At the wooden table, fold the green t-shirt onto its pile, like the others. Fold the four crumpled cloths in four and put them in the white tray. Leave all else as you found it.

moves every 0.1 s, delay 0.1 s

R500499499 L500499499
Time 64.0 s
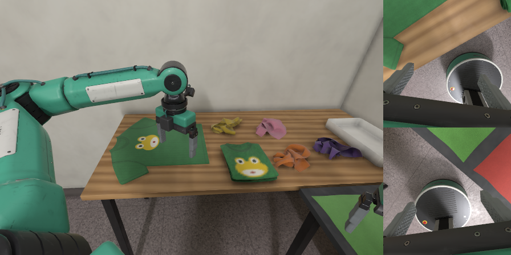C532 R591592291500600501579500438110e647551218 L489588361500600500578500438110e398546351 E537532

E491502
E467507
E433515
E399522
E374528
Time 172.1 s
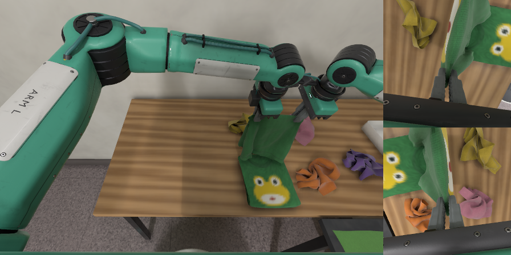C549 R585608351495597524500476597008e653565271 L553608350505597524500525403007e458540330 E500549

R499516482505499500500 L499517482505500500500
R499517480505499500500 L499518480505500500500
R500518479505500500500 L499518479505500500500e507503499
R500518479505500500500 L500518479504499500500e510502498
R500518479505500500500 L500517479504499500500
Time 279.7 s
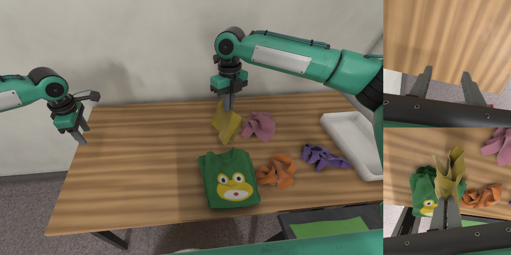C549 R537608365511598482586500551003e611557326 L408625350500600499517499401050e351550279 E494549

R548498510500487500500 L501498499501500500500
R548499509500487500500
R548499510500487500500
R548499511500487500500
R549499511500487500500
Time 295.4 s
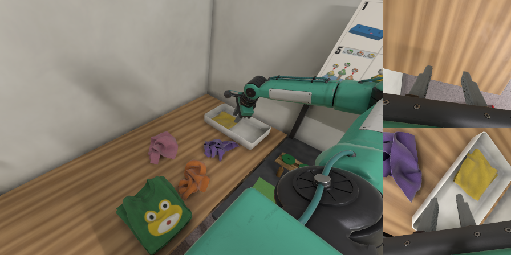C541 R555634421481591537501462593029e623554333 L354628269500600500573500432050e351553177 E457540

R513511464503508512500e520487470
R512511467503508512500e516488473
R512512469503508513496e514488474
R511513473503507512500
R509511478504507512500
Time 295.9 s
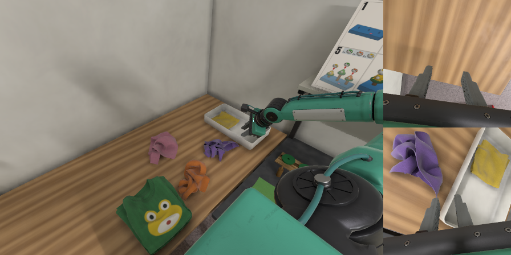C541 R562641405468583546522460589025e631548318 L354628269500600500573500432050e351553178 E457540

R506512483504508512500
R503513489503508512500
R499516497
R496519504
R492521508500500500500
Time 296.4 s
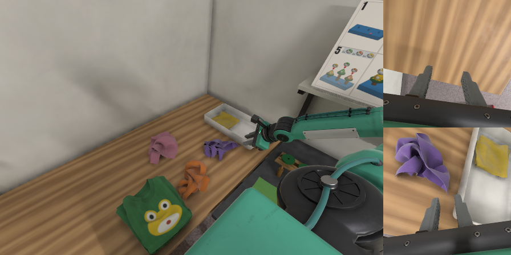C540 R562649402461575553537460584025e633552316 L354628269500600500573500432050e351553178 E457540

R491522510
R493517509
R495512507
R497505503
hold
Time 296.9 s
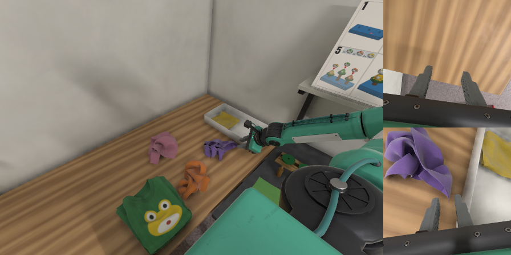C541 R559657406461575553537460584025e629558323 L354628269500600500573500432050e351553177 E457540

R500499499
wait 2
R500500500
R499502501500500500497
R497504503
R496506504
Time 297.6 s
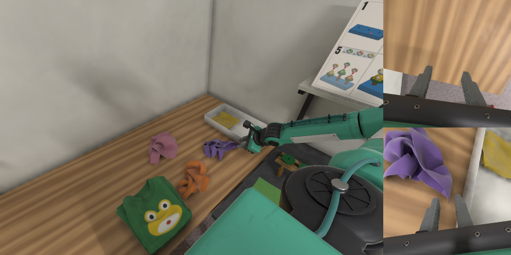C541 R558658406461575553537461584025e629558324 L354628269500600500573500432050e351553178 E457540

R496507505
R496508506
R496508506
R496507505
R497505503
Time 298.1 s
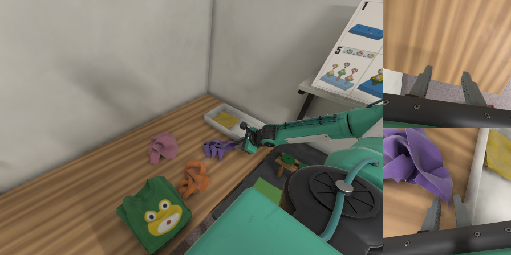C541 R556663410461575553537461584022e626561329 L354628269500600500573500432050e351553177 E457540

R498503502
hold
hold
hold
R500499499500500500492
hold
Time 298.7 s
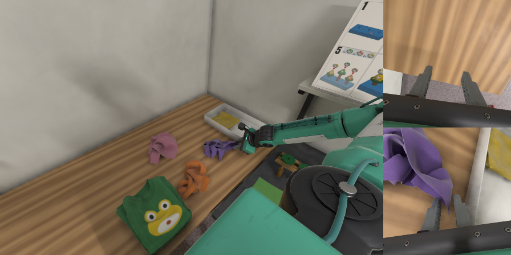C541 R556664411461575553537461584022e625561330 L354628269500600500573500432050e351553177 E457540

hold
hold
R500498498501500500494
hold
hold
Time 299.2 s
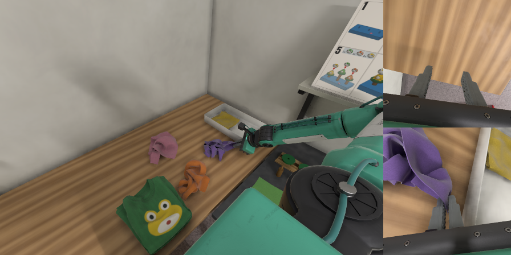C541 R556664411461575553537460584006e625562330 L354628269500600500573500432050e351553177 E457540

hold
R500499499500500500495
hold
hold
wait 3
R500497499
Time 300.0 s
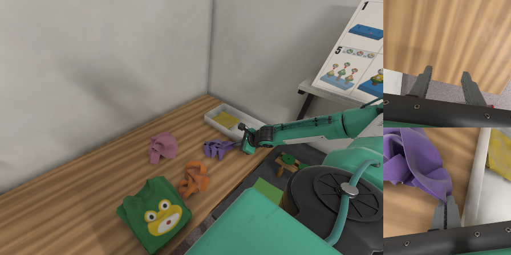C541 R555664411461575553537460584002e625562330 L354628269500600500573500432050e351553177 E457540

R499494499
R498490499
R497487498
R496484498e503498495
R494481498e505499494
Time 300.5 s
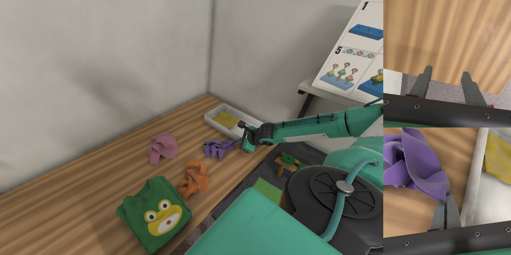C541 R554659410461575553537460584002e626560328 L354628269500600500573500432050e351553177 E457540

R493478498
R493477498
R494477498
R493477498500499500500
R493476499499496498500
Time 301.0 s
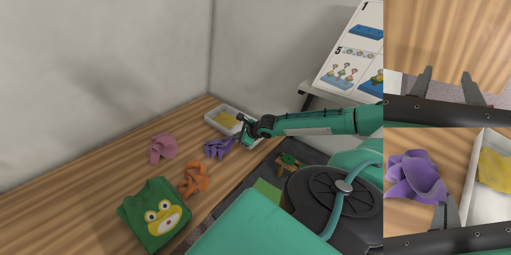C541 R551648410461575553537460584002e629558324 L354628269500600500573500432050e351553178 E457540

R492475499499492494500
R491472499499490493500
R490469500499490492500
R489467500498490492500
R488465500498489492500
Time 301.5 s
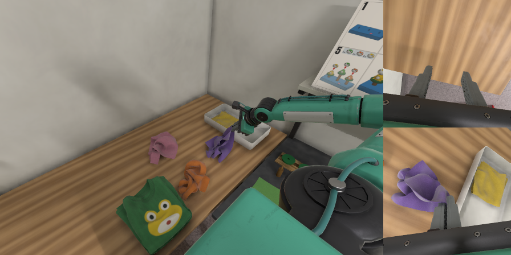C541 R546634410463581545517459589002e629556324 L354628269500600500573500432050e351553178 E457540

R487463501499489493500
R487461501499490493500e494505509
R486461501499490492500e493508512
R486461501499490492500
R485462501498490492500
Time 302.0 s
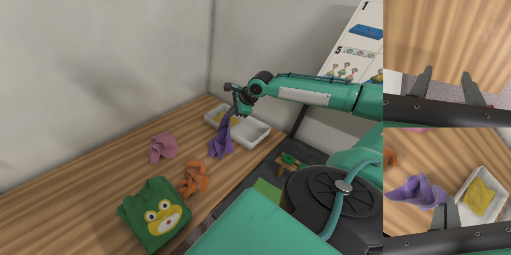C541 R539614411467587536494460592002e626558329 L354628269500600500573500432050e351553177 E457540

R485463500498490492500
R483463500499489493500
R484465499499489493500
R483467498499490492500 L500499499502500498500
R483470497499490492500 L501499499505499496500
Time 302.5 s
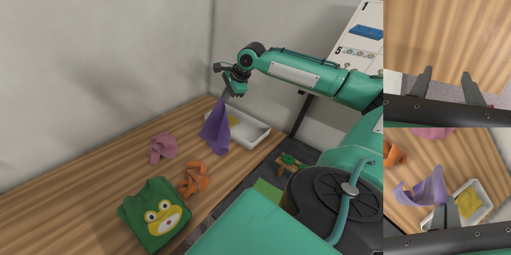C541 R531596411473592528472465589002e618559339 L354628269501600501573500432050e351553177 E457540

R483474496499490492500 L501499499506499495500
R483476496498490492500 L502498500506500495500
R482480495498493494500 L503498501506500495500
R480482493498496496500 L504499502506499495497
R478482491499497497500 L504499502506499495500
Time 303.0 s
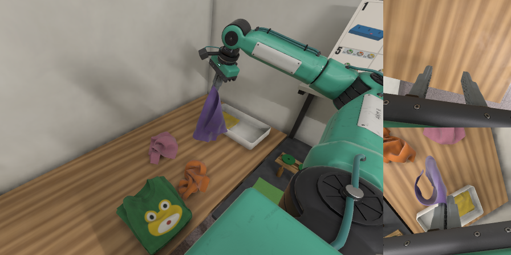C541 R522585409481596521456472585002e607559349 L355628269510599511574500433047e352555171 E457540

R476482488499497498500 L504498502506499496500
R473483486498497498500 L505498502506499496500
R472484485498497497500 L506498503506500495500
R471486484498497497500 L506498503506500495500
R470487483498497497500e472493516 L506498503506499495500
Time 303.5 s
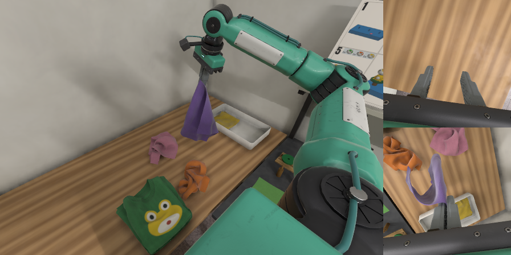C541 R508577403484597517450477584002e595558358 L358627271518596522575501434047e353557168 E457540

R470488481498497498500 L508498503506499495500
R470490480498497498500 L508497504506500495500
R471494480498498497500 L508497505506500495500
R471495480498498497500 L507497505506499495500
R471497479499498498500 L508498504506499495500
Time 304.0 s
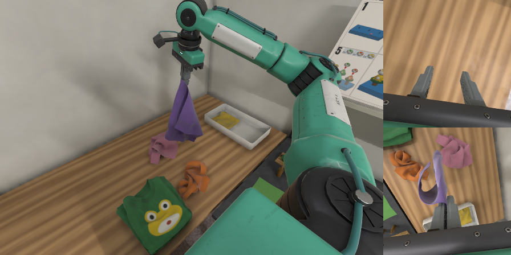C541 R492573394489598513446483582002e581555365 L362626274527591532575501434047e353560165 E457540

R470499477499498499500 L509497504506499496497
R469500475499498500500e471496509 L509496505507500496497
R467500473499498500500e471493508 L509497505506500495500
R465499471e466493508 L509498505506499495500
R463500470499498499500 L508497506506499495500e500501499
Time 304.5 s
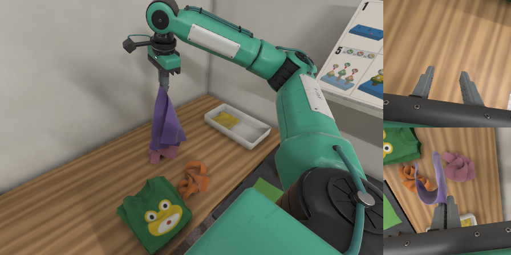C541 R474573381489599512443484581002e567552370 L366625277534585541576501435044e354562162 E457540

R462500469 L509497505506499495500
R461500468500498500500e459493505 L509497505506500495500
R461500467500498500500e458491503 L509498505506500495500
R460500466e454491501 L509497505506499495500
R460501466499499499500e457488499 L509496505506499495500
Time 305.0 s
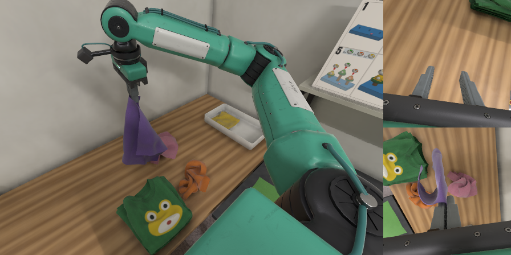C541 R453573365491599511441486579002e546549373 L370624280541576550577501436044e355563161 E457540

R460501466499498499500e457483496 L509497505506500496500
R461500467e456485494 L508497505506500496500
R462500467499498500500e456493493 L508498505506499495500
R464501468e456495491 L508498504506499495500
R464501469499498500500 L508497504506500495500
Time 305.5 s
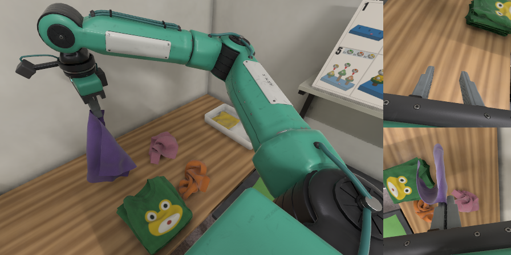C541 R433574348492599509438488578002e523542370 L374623283546567558578501437044e355566160 E457540

R466500471 L508497504506500495500
R469500473500499500500 L507498504506499495497
R472500475500498500500 L507498504506499496500
R474501476499498499500 L506498503506499496500
R477501479 L506497503506500495500
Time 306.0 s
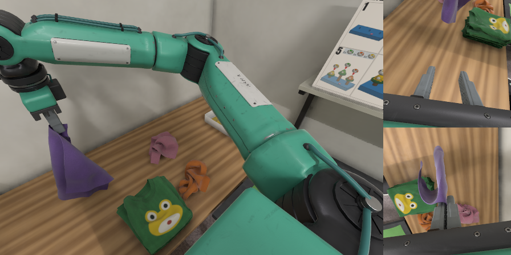C541 R416575334493599508436489576002e504541363 L377622285551556565578501438041e356570158 E457540

R480500482499499500500 L505498502506500495500
R483500485499498500500e480498489 L505498502506499495500
R487500488 L504498502506499496500
R492499491500498500500 L503498501506500496500
R496499495 L502499501505500496500
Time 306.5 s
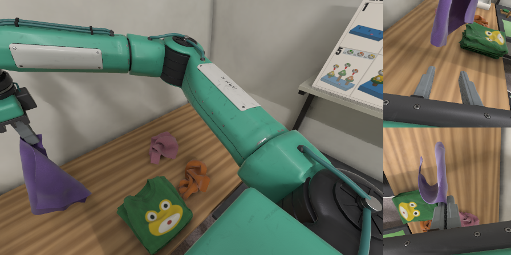C541 R407575327494600507434491575002e494540358 L379622286555544571579500438041e357574157 E457540

R499499498500499500500 L502499500503499497500
R501499499 L502499500
hold
hold
hold
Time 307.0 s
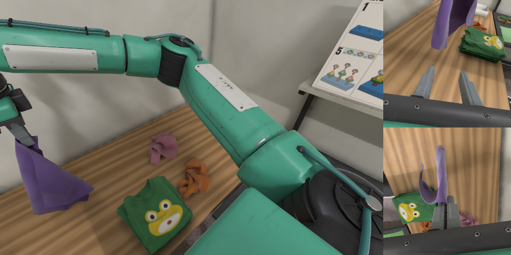C541 R406575326494600507433491574002e493540358 L379622286556541572579500439041e358575156 E457540

hold
R503499500
R503499501
R503499501
hold
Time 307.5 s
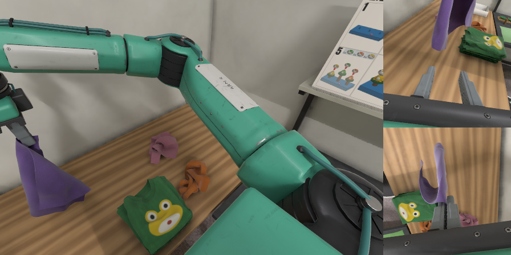C541 R406575327494600507433491574002e494540358 L379622286556541572579500439041e358575156 E457540

hold
hold
E502501
E518503
E547507
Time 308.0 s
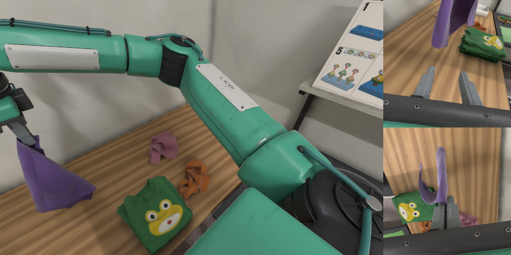C541 R408575328494600507434491575002e496540358 L380622288557541571578500438041e357575158 E458540

E581511
E608515
E619517
E611516
E585512
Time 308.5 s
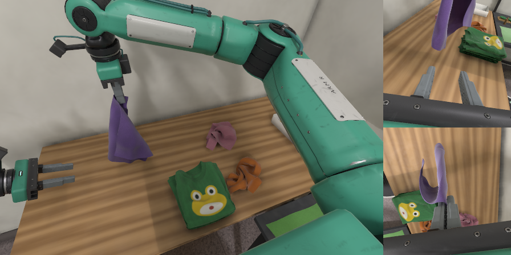C545 R468574361498600509479491597002e559538344 L424620339585541535538500408041e341574237 E487544

hold
hold
hold
hold
hold
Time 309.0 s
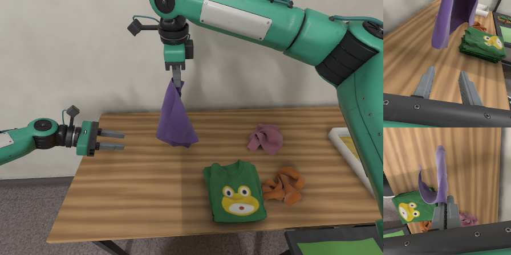C546 R491573364500600509496491600002e578538332 L444620351589541520522500402041e344573265 E497546

hold
hold
hold
hold
hold
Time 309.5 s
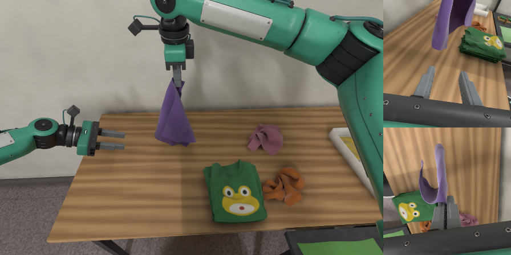C546 R491573364500600509496491600002e578538332 L444620351589541520522500402041e344573265 E497546

hold
hold
hold
hold
hold
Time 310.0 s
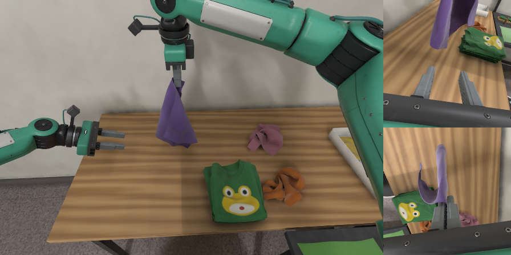C546 R491573364500600509496491600002e578538332 L444620351589541520522500402041e344573265 E497546

hold
hold
hold
hold
hold
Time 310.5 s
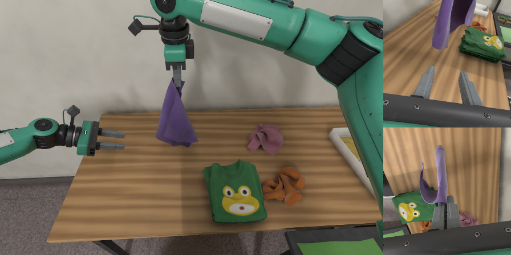C546 R491573364500600509496491600002e578538332 L444620351589541520522500402041e344573265 E497546

hold
hold
hold
hold
hold
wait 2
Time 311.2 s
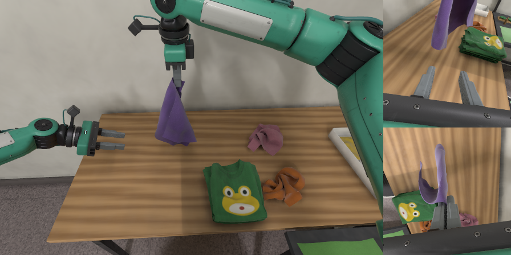C546 R491573364500600509496491600002e578538332 L444620351589541520522500402041e344573265 E497546

hold
hold
hold
hold
hold
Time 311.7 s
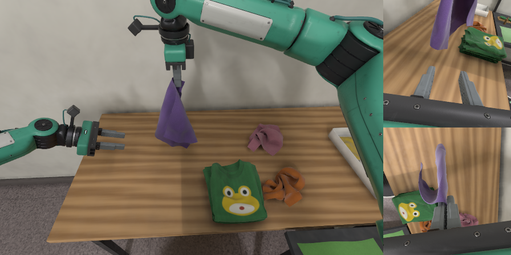C546 R491573364500600509496491600002e578538332 L444620351589541520522500402041e344573265 E497546

hold
L504498499501501497500
L506498500501502495500
L510498501501503494500
L513497502501503494500e506516508
L518496501501503494500e508520509
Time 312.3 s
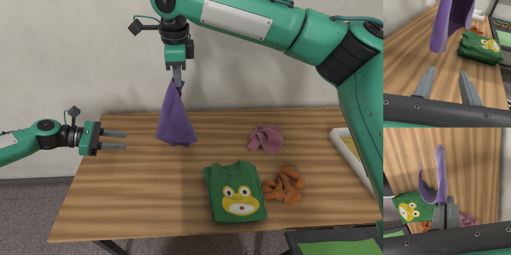C546 R491573365500600509496491600002e578538332 L446619351592534517519500402041e346578267 E497546

L520495502501503494500e509522509
L521495503501503494500e510522510
L522495503501502494500e511524509
L522495502501502494500e512524509
L520495502501503494500e513524509
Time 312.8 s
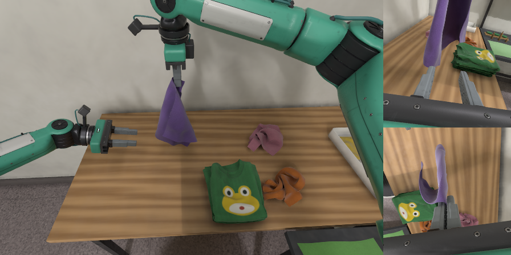C546 R491573364500600509496491600002e578538332 L457617353596523513514499401041e351589271 E497546

L518495502501503494500e513523508
L516496502501502494500e513522507
L512497500501502494500e512520505
L508497500501502494500e510518503
L504498500501502496500
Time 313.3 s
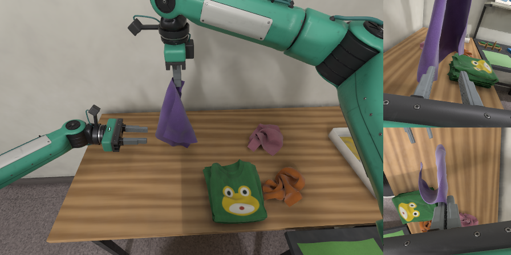C546 R491573364500600509496491600002e578538332 L464615354599513509509499400041e357599273 E497546

hold
hold
hold
hold
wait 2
L503497498498504503497e504500507
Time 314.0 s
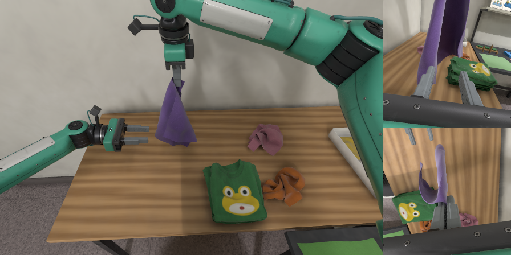C546 R491573364500600509496491600002e578538332 L464615354599510507507500400041e357600274 E497546

L505494497496508505500e508500514
L507490498496510506500
R501500499499500500500 L509488497496510507500
L511487496495511507500
L512487495495510507500
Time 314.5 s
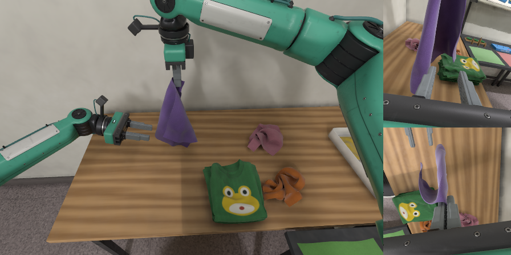C546 R491573364500600508496492600002e578538332 L468611353597521490491492401038e361597282 E497546

L513490495495510507497
L513492495496510506500
L514497496497507504500
L514499496
L516502495500500500500
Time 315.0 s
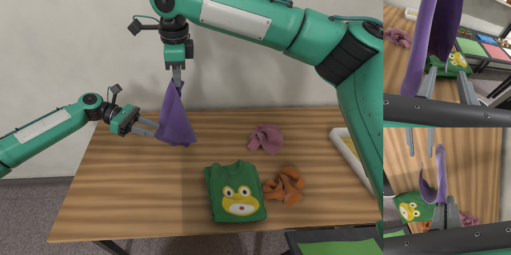C546 R491573364500600508496492600002e578538332 L474609351593528475479485403035e366594291 E497546

L516503494
L516505495500500500497e506503505
L515505496
R502499499 L512503497
L508502497
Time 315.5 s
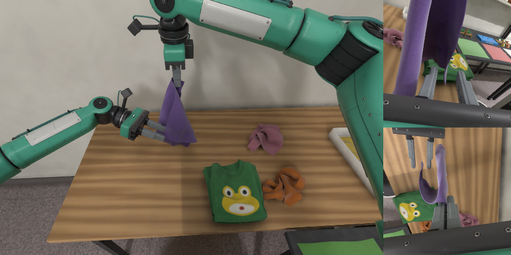C546 R491573364500600508496492600002e578538332 L481611349593527475479485403032e368596293 E497546

hold
L502499498
hold
hold
hold
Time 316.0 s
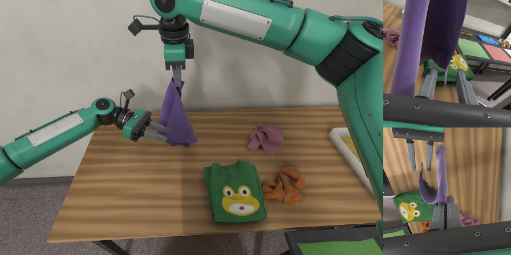C546 R491573364500600508496492600002e578538332 L482611348593527475479485403032e369596293 E497546

hold
hold
L501499499501500500488
hold
hold
hold
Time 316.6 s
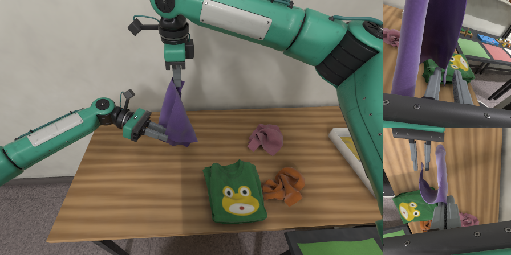C546 R491573364500600508496492600002e578538332 L482611348593527476479486403020e369596293 E497546

L501499499500500500489
hold
hold
hold
L501500499500500500492
hold
